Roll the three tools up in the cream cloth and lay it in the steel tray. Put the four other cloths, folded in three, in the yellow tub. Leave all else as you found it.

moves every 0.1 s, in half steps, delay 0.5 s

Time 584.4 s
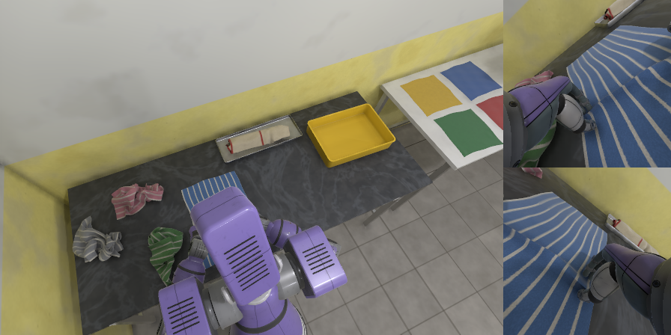C561 R491826355500600499464500593026t515525625i521566625m504566625r487564622e571786308 L437826334500600500536500407017t514470624i521439625m504437625r487437621e422789240

Rt500506499i500496500m500495500r500494500 Lt500494499i500507499m500505500r500505500
Rt500506500i500496500m500495500r500494500 Lt500492499i500502499m500505500r500505500
Ri500496500m500495500r500494500 Lt500497499m500506500r500505500
Rt500501500i500496500m500495500r500495499 L501506498m500506499r500505500
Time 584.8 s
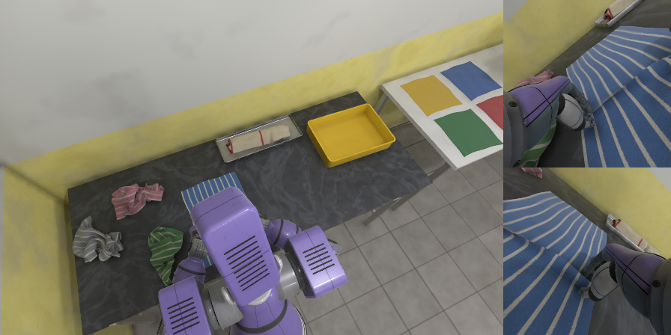C561 R491826355500600499464501593016t515530625i521561625m504561625r487558622e571786308 L437826334500600500536500407007t515466625i521444626m504444625r487443622e422789240

Rt500500499i500495500m500494499 Lt501488497i499508498m500503499
Ri500494499m500499499 Lt502474490i499515494m501505496
Ri500493499 L499508497t504462481i498522490m501508494
Ri500494499 L499508497t505460478i497524488m501511493
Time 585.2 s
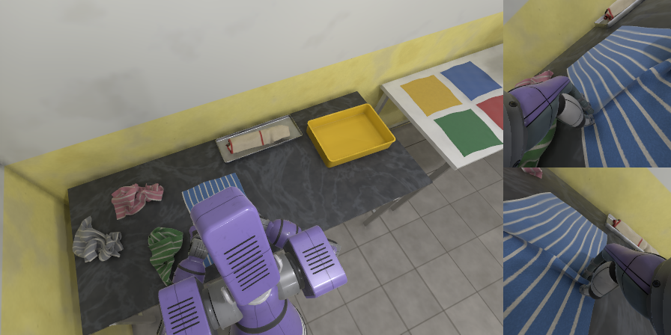C561 R491826355500600500464500593009t515533625i521557625m504557626r487550622e571786308 L437826334500600500536500407002t515464626i521446626m504448626r487449622e422789240

Ri500494499 Lm501511494
Rt500509498m500498499
Rt502523492i499488494m500494497 Lm503509495
Rt504535484i498481490m500490495 L499506497m503510495
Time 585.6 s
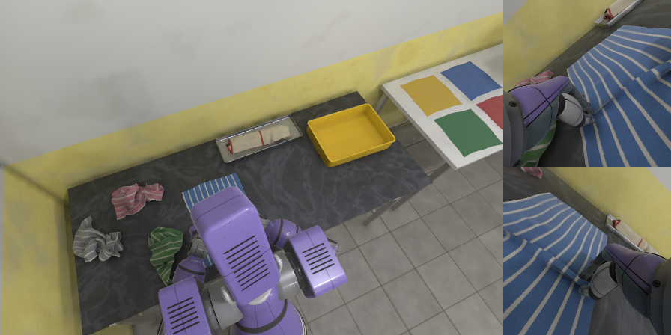C561 R490826355500600500464500593008t515531625i521553626m504556625r487547621e571786308 L437826334500600500536500407000t516461625i522448626m504449625r487453622e422789240

Rt504536482i497479489m500490495 L499506497
R502508501t504533483 L498508499
Rm501493497
R504506501i498477488 L499508497
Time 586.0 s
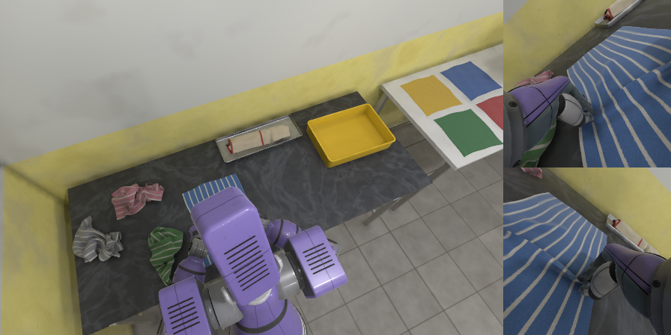C561 R490826355500600499464500593002t516535624i522550626m504554624r487547621e571786308 L437826334500600500536500407000t515459624i522447626m503450625r487453622e422789240

Rt505532484i497476488m501493497
hold
R502508501m501492496
Ri496475488
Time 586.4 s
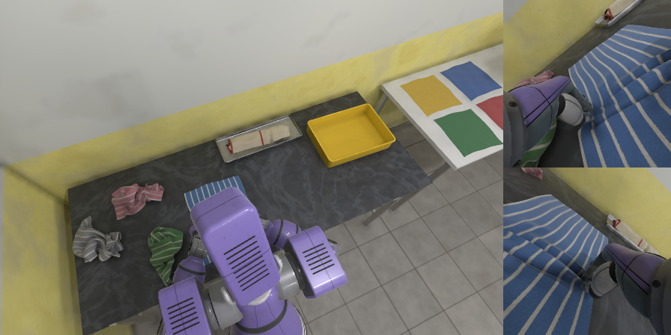C561 R490826355499600500464500593000t514540622i521551626m503551623r487547621e571786308 L437826334500600500536500407000t516459624i523447626m507450625r487453622e422789241

R502506501t505532483 Lt504463480
Rm501491496
Ri496475487
R502506501m502491496
Rt506533483 L498506499
hold
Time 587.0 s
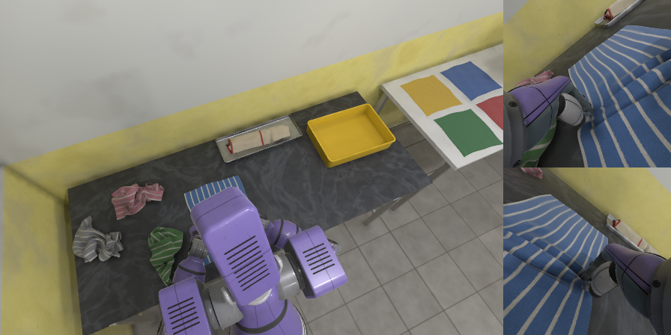C561 R490826355500600500464500593000t514541623i522551626m503551623r487547621e571786307 L437826334500600500536500407000t516459624i522447626m507450625r487453622e422789240

R502508501
hold
L498508499
hold
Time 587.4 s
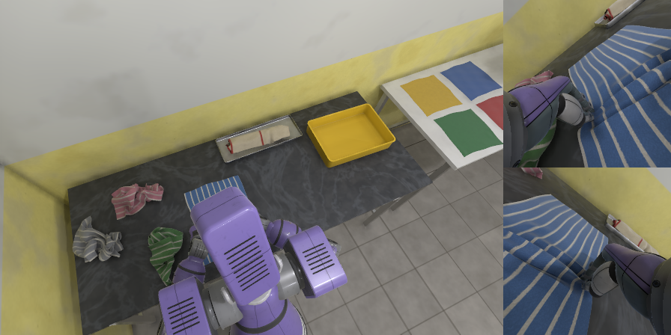C561 R490826355500600500464500593000t514541623i522551626m504550624r487547621e571786307 L437826334500600500536500407000t516458624i523446627m507449625r487453622e422789241

hold
R501490503500500500500 L496492499500500500500
R501472503502500501500 L496474499502500501500
R502448507504500499500m500490495 L495450502504498501500
R502434507504500499500 L494432504505498504500
R499424508506500502500 L494422506507500505500
R496420511508500503500 L492422510508502503500
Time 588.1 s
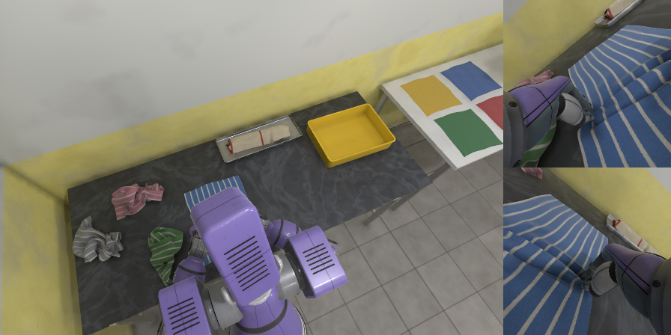C561 R491826355500600500464500593000t514542623i522552626m505551624r487547621e571786307 L437826334500600500536500407000t516458624i523446627m507449625r487453622e422790241

R494416517509500503500e483492536 L492418516509502503500
R493418521511500504500 L490418522509500505500
R491418524511502504500 L489418526509500505500
R490420528509502503500 L485420529509502503500e482488557
